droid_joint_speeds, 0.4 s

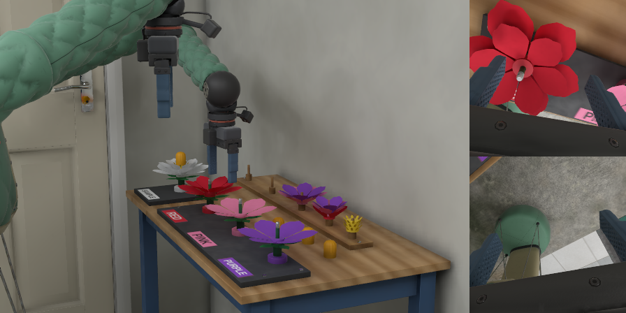R joints 115 72 -85 124 -67 109 -123, 548 -372 362, 0 0 -100, 0 -100 0, 110. L joints 112 43 -115 120 100 -75 99, 657 142 114, -1 1 -100, 46 -89 -1, 90. Torso joints 541. Camera 612 -1720 565, 4 98 -21, 100 -4 -1

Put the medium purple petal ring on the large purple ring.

[0.00, 0.00, 0.00, 0.01, 0.00, 0.00, 0.00, 0.00, -0.08, -0.20, 0.00, -0.52, 0.09, 0.01, -0.04, 0.18, 0.003]
